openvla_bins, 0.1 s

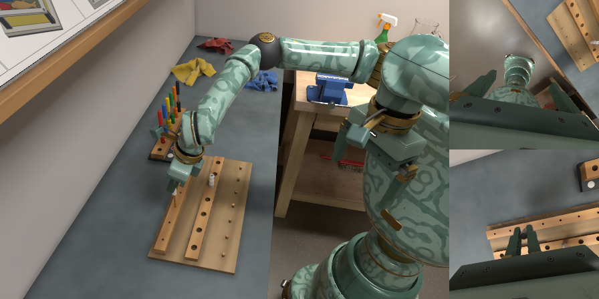R -134 90 790, -38 65 66, 18 -65 74, 13. L 240 48 544, -4 74 67, -41 -62 67, 110. Base. Camera 1587, 4 -74 -67

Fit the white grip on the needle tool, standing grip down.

129 121 122 128 128 128 0 128 128 128 128 128 128 255 128 128 128
